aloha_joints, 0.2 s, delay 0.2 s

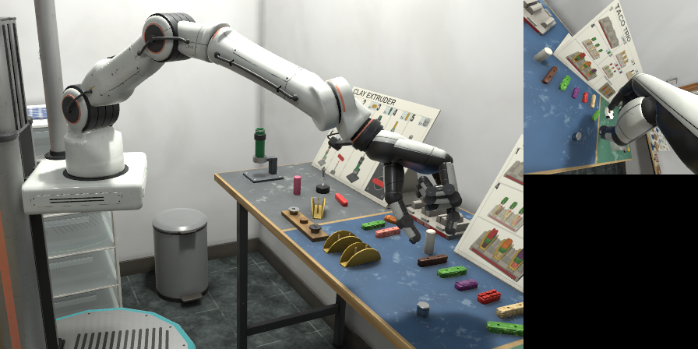R joints 45 51 58 30 25 -84, 729 -602 154, 14 -46 -87, 98 -4 18, 26, tips 21 33 177, 22 100 178, 9 62 105, -14 57 93, -30 55 85. Torso joints 466. Base. Camera 278 -1434 549, 15 94 -32, 99 -16 1
[0.783, 0.898, 1.005, 0.515, 0.442, -1.459, 0.19, 0.021, 0.033, 0.177, 0.022, 0.100, 0.178, 0.009, 0.062, 0.105, -0.014, 0.057, 0.093, -0.030, 0.055, 0.085, 0.466, 0.000, 0.000, 0.000]

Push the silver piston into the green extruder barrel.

[0.822, 1.030, 0.883, 0.506, 0.554, -1.824, 0.19, 0.021, 0.033, 0.177, 0.022, 0.100, 0.178, 0.008, 0.062, 0.105, -0.014, 0.057, 0.093, -0.030, 0.055, 0.085, 0.466, 0.000, 0.000, 0.000]
